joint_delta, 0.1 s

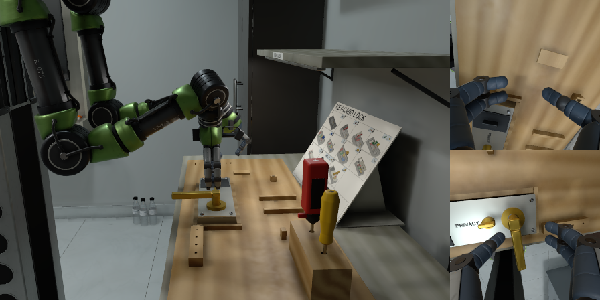R joints -8 2 115 31 -109 110, 456 -139 129, 2 -18 -98, 0 -98 18, 61, tips 0 -40 145, 12 38 147, -12 39 147. L joints -7 -1 111 -11 -72 -164, 518 187 93, 0 0 -100, 99 16 0, 46, tips 0 32 129, 12 -31 131, -12 -31 131. Torso joints 719. Base. Camera 439 -1056 465, 5 96 -27, 100 -5 0

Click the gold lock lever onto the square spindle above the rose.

R536477564506486469509t500496500i500505500m500505500 L500500500500500500501t500499500i500500500m500500500 B500500500
